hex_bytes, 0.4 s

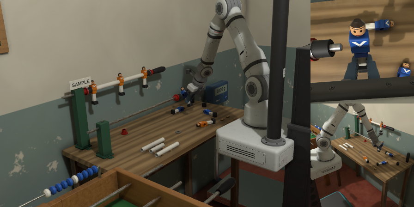R 160 585 1876, -38 86 33, 66 0 75, 17. Base. Camera 692, -2 30 95, 100 5 0

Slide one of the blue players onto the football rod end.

8077667F4800800800E5C800800800
